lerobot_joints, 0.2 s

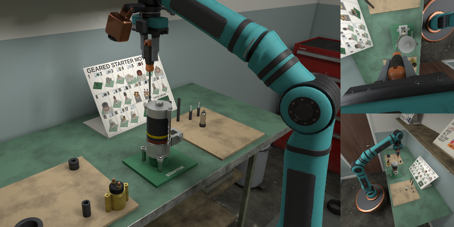R joints -1 2 66 0 112 -86, 620 5 392, 0 0 -100, -100 6 0, 31. Base. Camera 8 739 654, 52 -73 -44, -80 -59 4
{"j1.pos": -0.6, "j2.pos": 1.8, "j3.pos": 66.3, "j4.pos": -0.2, "j5.pos": 111.9, "j6.pos": -86.0, "grip.pos": 29, "forward.pos": 0.0, "left.pos": 0.0, "turn_left.pos": 0.0}

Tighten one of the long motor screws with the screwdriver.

{"j1.pos": -0.7, "j2.pos": 1.6, "j3.pos": 66.7, "j4.pos": -0.4, "j5.pos": 111.5, "j6.pos": -54.0, "grip.pos": 20, "forward.pos": 0.0, "left.pos": -0.2, "turn_left.pos": 0.0}
